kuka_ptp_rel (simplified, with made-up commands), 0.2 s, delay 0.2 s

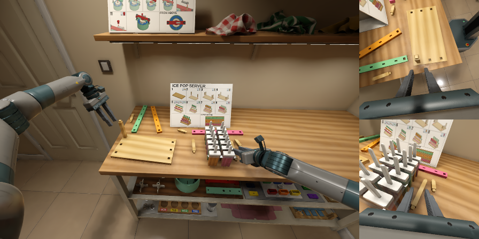R joints 60 48 -81 113 -155 47 56, 696 -155 911, 70 36 -62, 45 -89 0, 37. L joints 87 61 -88 60 -73 87 -86, 654 561 997, 3 -31 -95, -99 -11 0, 36. Torso joints 752. Base. Head 14 37. Camera 140 23 1492, 77 20 -60, 25 -97 0

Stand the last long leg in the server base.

R: PTP_REL {A1 -0.84, A2 -0.36, A3 -0.25, A4 -0.91, A5 -1.19, A6 -0.82, A7 0.43}
